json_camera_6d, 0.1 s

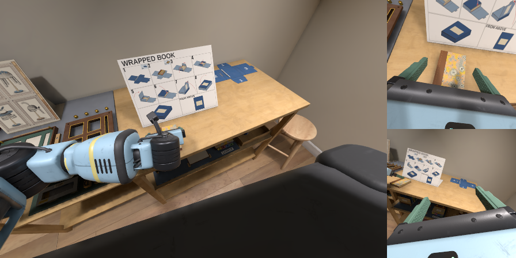R 485 -34 275, -52 -55 65, 72 -69 -1, 110. L -114 15 515, -23 -20 95, 96 -21 18, 110. Base. Camera 506, 0 -61 -79
{"right": {"position": [0.485, -0.034, 0.275], "rotation": [-0.456, -0.461, -0.761, 0.721, -0.693, -0.011], "gripper": 0.110}, "left": {"position": [-0.114, 0.015, 0.515], "rotation": [-0.161, -0.958, -0.236, 0.961, -0.207, 0.184], "gripper": 0.110}, "base": [0.000, 0.000, 0.000]}

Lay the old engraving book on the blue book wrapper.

{"right": {"position": [0.485, -0.034, 0.275], "rotation": [-0.456, -0.461, -0.761, 0.721, -0.693, -0.011], "gripper": 0.110}, "left": {"position": [-0.112, 0.027, 0.539], "rotation": [-0.163, -0.958, -0.236, 0.961, -0.208, 0.183], "gripper": 0.110}, "base": [0.000, 0.000, 0.000]}
